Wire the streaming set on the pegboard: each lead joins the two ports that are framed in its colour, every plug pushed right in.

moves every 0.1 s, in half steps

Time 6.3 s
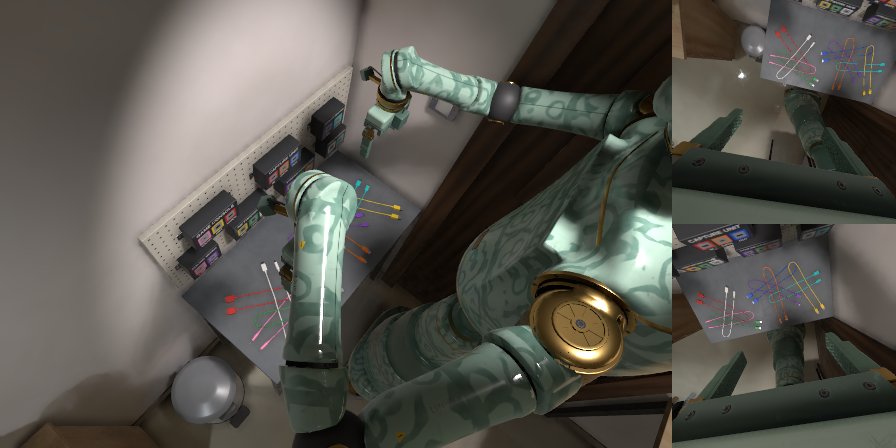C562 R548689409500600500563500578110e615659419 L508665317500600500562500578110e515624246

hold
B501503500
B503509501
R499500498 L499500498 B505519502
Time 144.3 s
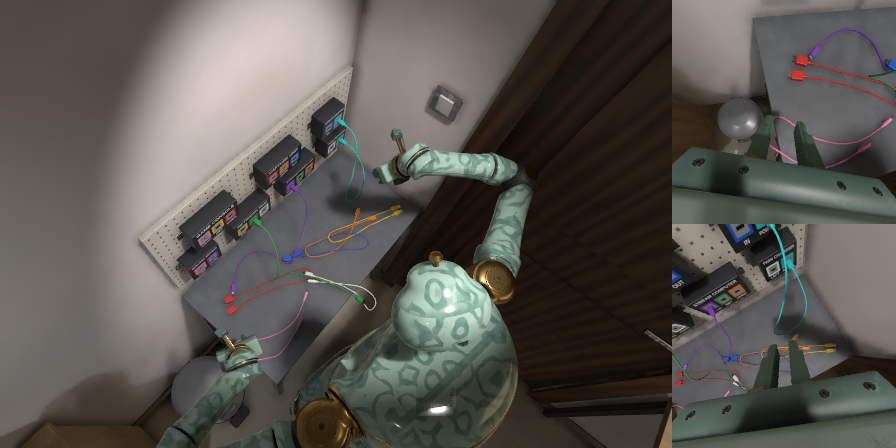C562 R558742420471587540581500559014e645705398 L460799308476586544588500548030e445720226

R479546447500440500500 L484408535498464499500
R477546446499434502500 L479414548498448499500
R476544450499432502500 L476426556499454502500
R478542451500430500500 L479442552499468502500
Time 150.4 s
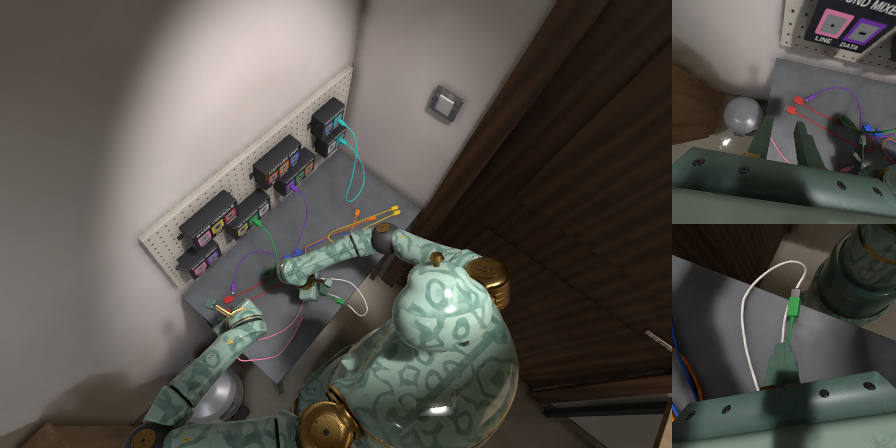C562 R527823352551586499497500400000e565752373 L455779321462587533565500576030e441712243

R480504488499484502500
R488498491499492502500
R495488495499498504529
R499470498
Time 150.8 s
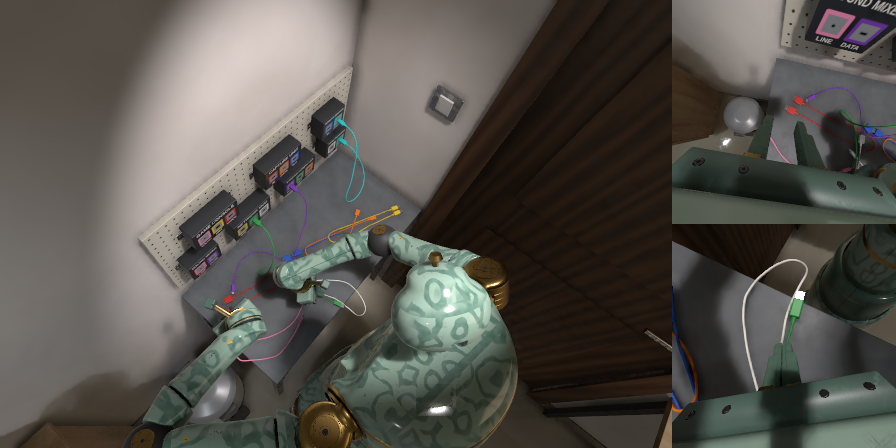C562 R525821351550586501502500400015e562752371 L455779321462587533565500576030e441712242

R506456500
R537452502
R565456503
R553472502501500498500
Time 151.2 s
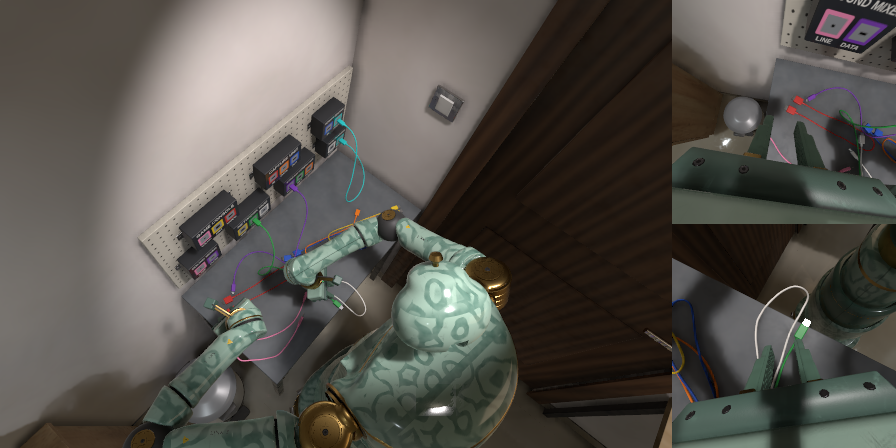C562 R533812351549587501502500400029e568746381 L455779321462587533565500576030e441712242

hold
hold
hold
hold
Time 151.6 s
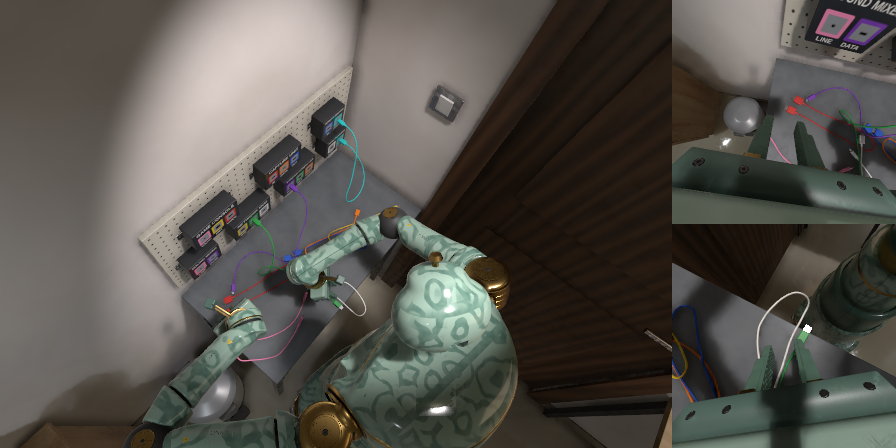C562 R534811351550587501502500400029e569745382 L455779321462587533565500576030e441712242

hold
hold
R501470496500510500493
R502444492500526500500
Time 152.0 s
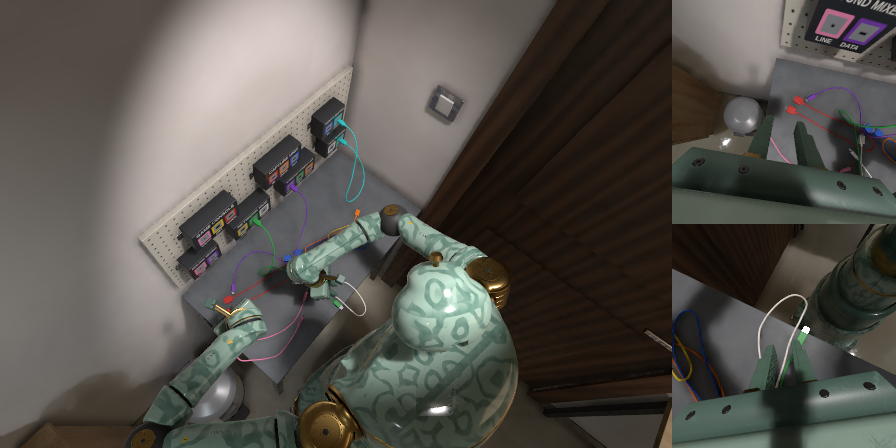C562 R534807351550587499497500400022e569743383 L455779321462587533565500576030e441712242

R501446488500544500500
R501466482500558500500
R499496481498562499500
R498522483498558499500
